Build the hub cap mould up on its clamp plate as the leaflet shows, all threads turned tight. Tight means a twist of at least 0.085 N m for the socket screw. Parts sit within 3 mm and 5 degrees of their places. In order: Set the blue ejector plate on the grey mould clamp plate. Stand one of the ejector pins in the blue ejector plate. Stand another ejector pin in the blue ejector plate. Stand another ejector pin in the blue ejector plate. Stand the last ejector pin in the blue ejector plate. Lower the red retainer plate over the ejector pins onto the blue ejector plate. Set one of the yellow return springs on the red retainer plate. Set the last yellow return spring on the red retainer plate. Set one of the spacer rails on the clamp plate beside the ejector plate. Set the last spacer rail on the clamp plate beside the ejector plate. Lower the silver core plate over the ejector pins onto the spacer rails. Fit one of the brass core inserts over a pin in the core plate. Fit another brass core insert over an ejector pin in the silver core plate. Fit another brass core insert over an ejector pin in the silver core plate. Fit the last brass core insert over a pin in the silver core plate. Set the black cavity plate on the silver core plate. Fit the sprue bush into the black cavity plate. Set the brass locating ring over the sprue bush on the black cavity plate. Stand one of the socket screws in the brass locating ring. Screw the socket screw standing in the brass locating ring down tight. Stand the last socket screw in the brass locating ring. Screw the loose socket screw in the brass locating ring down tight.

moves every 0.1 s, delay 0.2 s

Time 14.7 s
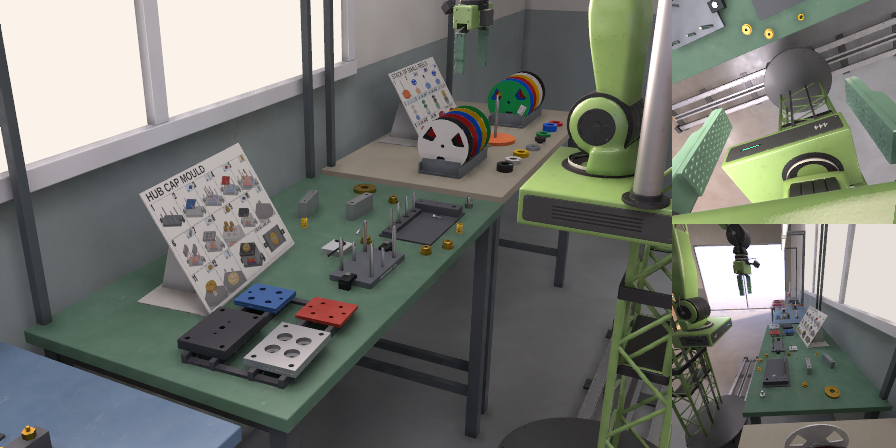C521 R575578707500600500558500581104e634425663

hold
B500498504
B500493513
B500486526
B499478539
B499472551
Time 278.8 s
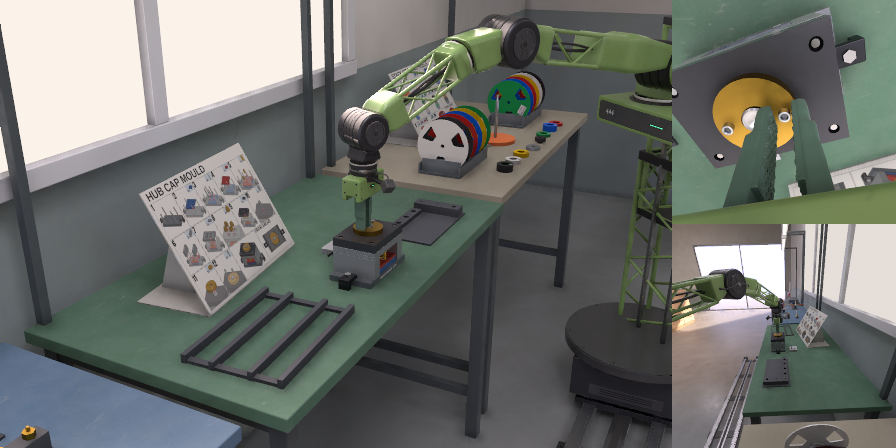C521 R509666665500600501452500412015e600564726

hold
hold
hold
hold
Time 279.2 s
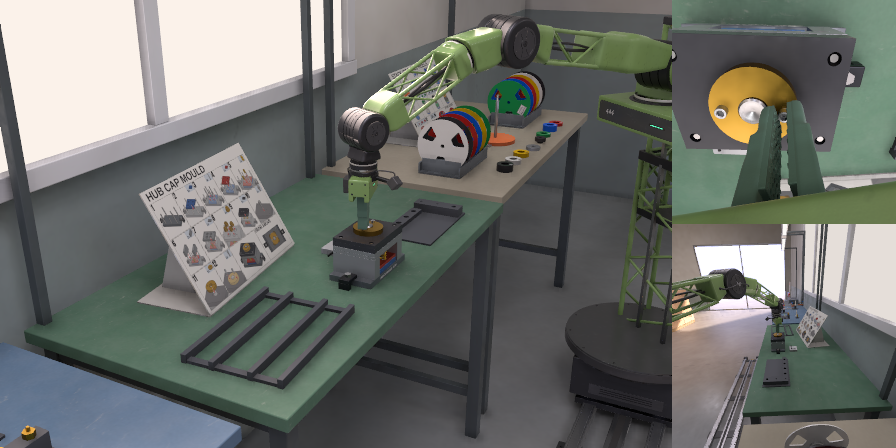C521 R509666665500600500477500403008e600564726

R500500500500518500500
R500500500500535500500
R500500500500540500500
R500500500500541500500
R500500500500541500500
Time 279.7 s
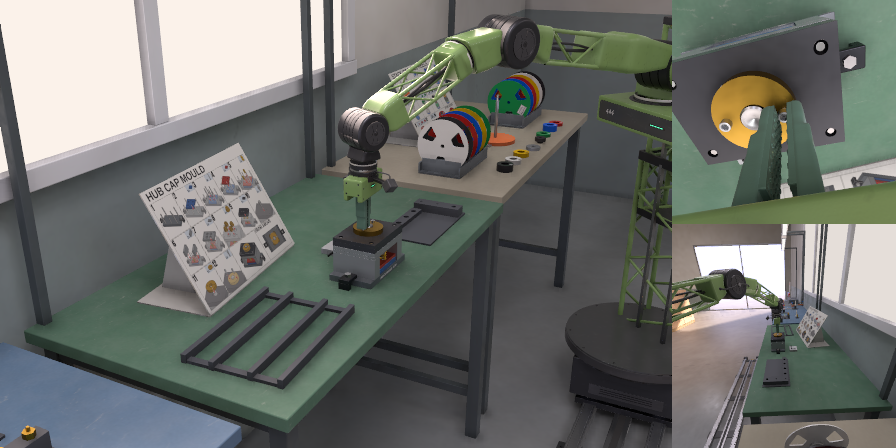C521 R509666665500600501446500416008e600564726

R500500500500541500500
R500500500500541500500
R500500500500541500500
R500499500500541500500
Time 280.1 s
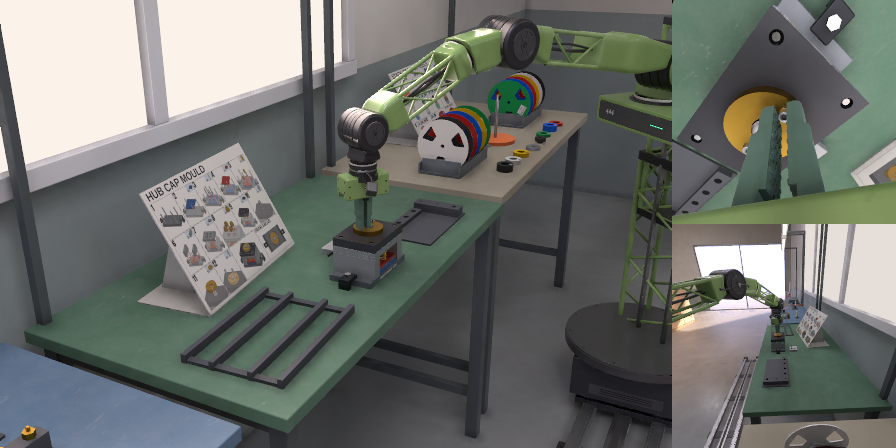C521 R509666665500600501407500462008e600565726

R500499500500541500500
R500499500500541500500
R500499500500541500500
R500499500500541500500
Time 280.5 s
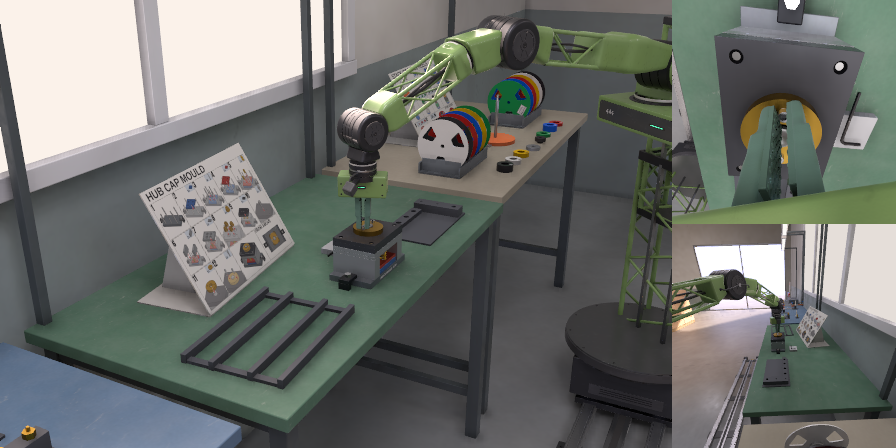C521 R509666665500600500403500523008e599565726

R500499500500541500500
R500499500500541500500
R500499500500541500500
R501499500501541500500
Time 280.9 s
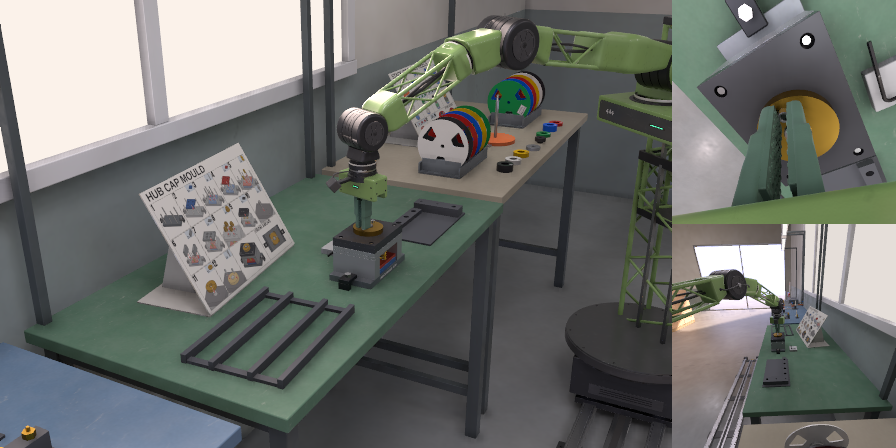C521 R509666665501600500434500575008e599565726

R501499500501541500500
R501499500500541500500
R500499500500541500500
R500499500500541500500
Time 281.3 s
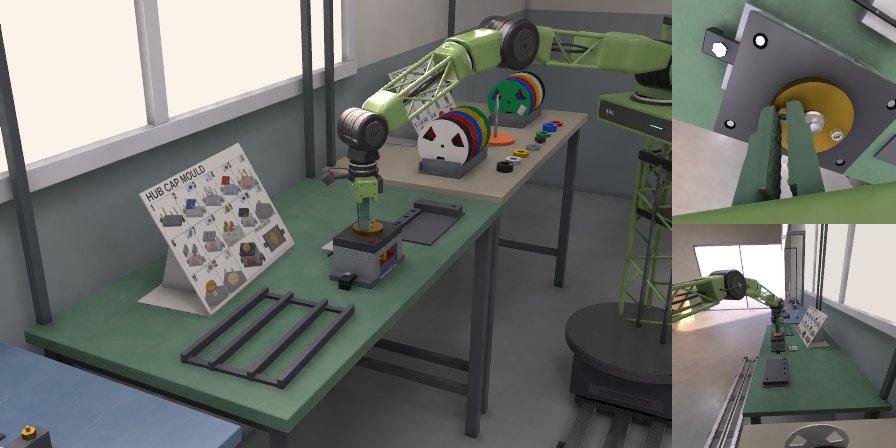C521 R509666665501600500490500599008e599565726

R500499500500541500500
R500499500500541500500
R500499500500541500500
R500499500500541500500
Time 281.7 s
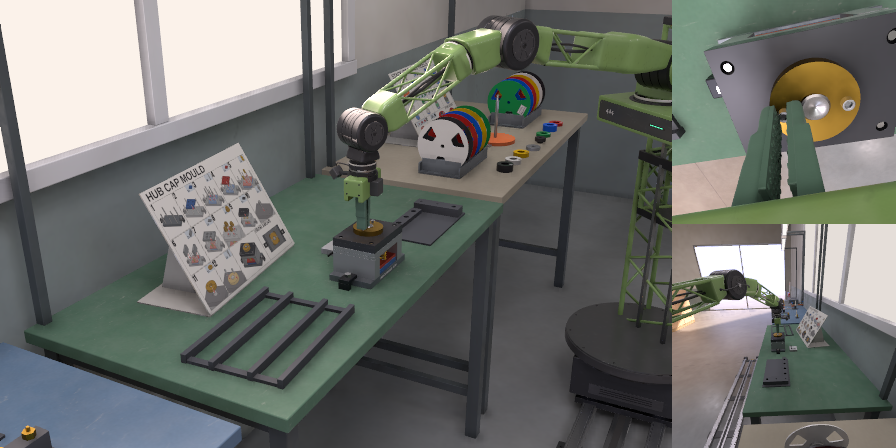C521 R509666665501600500550500587008e599565726

R500499500500541500500
R500499500500541500500
R500499500501541500500
R500499500501541500500
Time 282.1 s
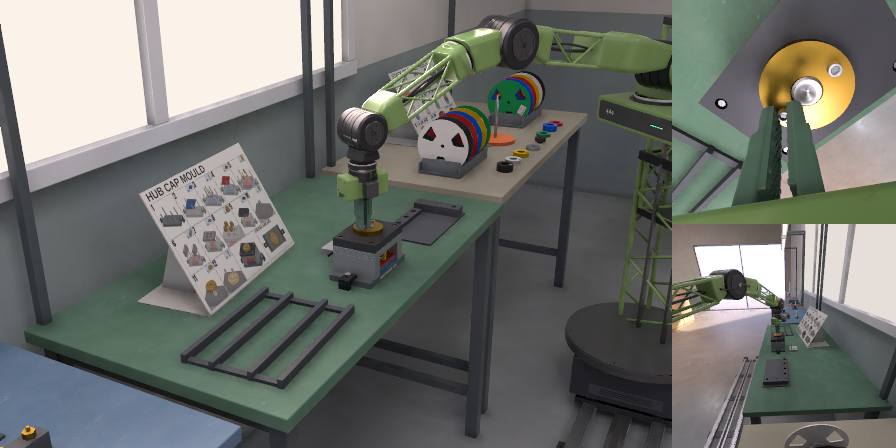C521 R509666665501600500591500542008e599565726

R500499500500541501500
R500499500500541501500
R500499500500541500500
R500499500500541500500
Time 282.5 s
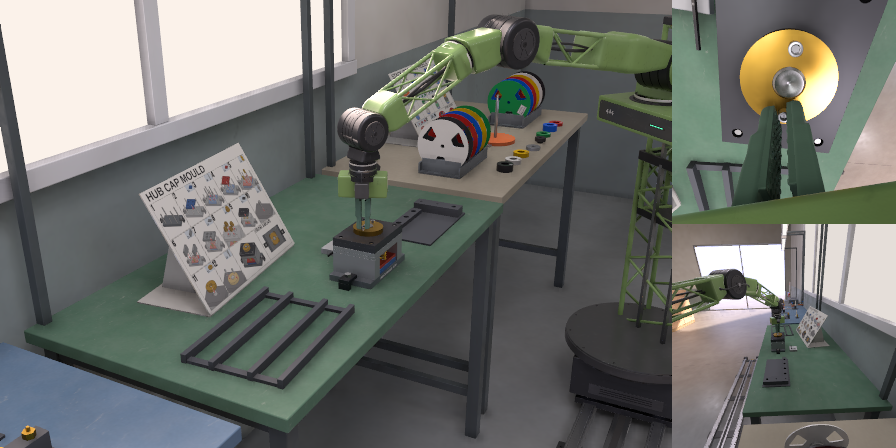C521 R509666665500600500598500482008e599565726

R500499500500536500510
R500499500500520500507
R500499500500506500500
R500500500500501500500
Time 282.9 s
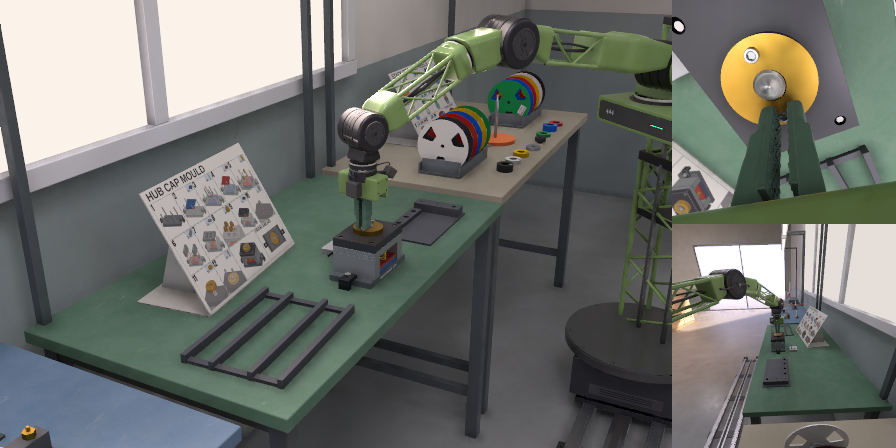C521 R509666665500600500574500433013e599565726

R500501500
hold
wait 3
R500500500500483500500
R500500500500466500500
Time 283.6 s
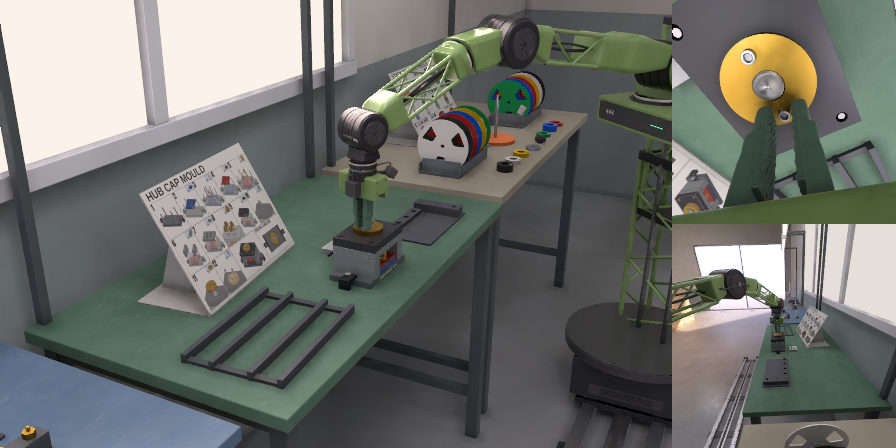C521 R509666665500600500573500431015e599564726

R500500500500459500500
R500500500500459500500
R500500500500459500500
R501500500500459500500
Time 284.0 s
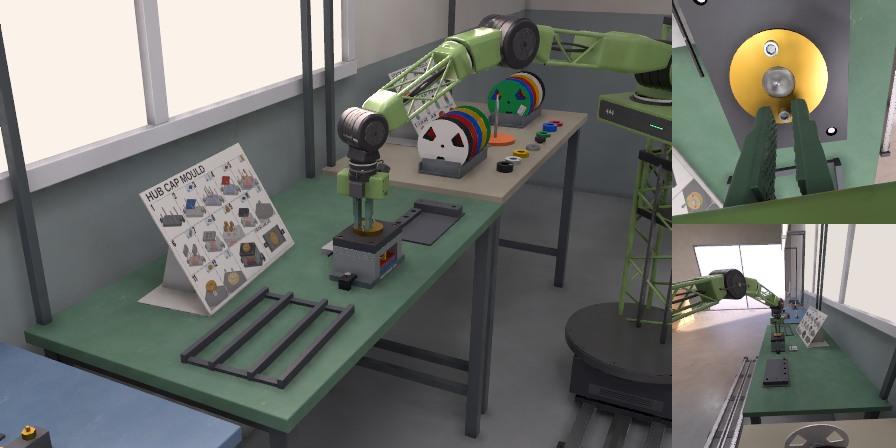C521 R509666665500600500594500466015e599565726

R501500500500459500500
R500500500500459500500
R499501500500459500500
R500501500500459500500
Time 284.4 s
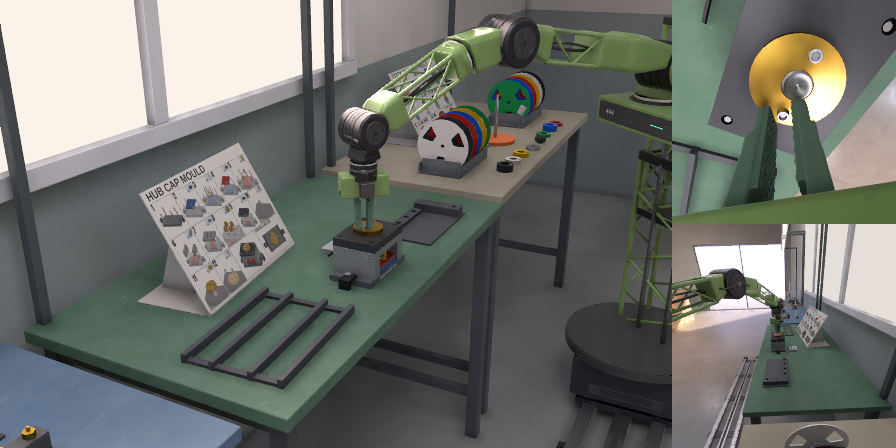C521 R509666665500600500596500526015e600564726

R500500500500459500500
R500499500500459500500
R500500500500459499500
R500500500500459499500
